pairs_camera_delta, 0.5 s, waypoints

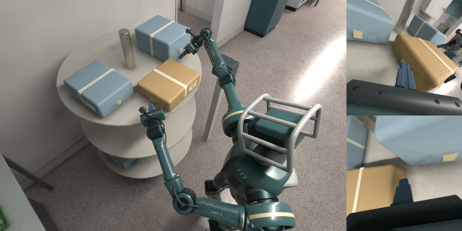R 47 -365 1241, -67 46 59, 37 -48 80, 0. L -113 -48 1017, -17 -58 80, 93 -36 -6, 0. Camera 1266, 0 -60 -80

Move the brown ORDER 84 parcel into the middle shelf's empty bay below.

R: position x=+6 y=+17 z=+15 rotation rx=-1.9 ry=-3.2 rz=+0.3 | L: position x=+5 y=+0 z=+16 rotation rx=-1.9 ry=-1.6 rz=-0.7 grip=+1
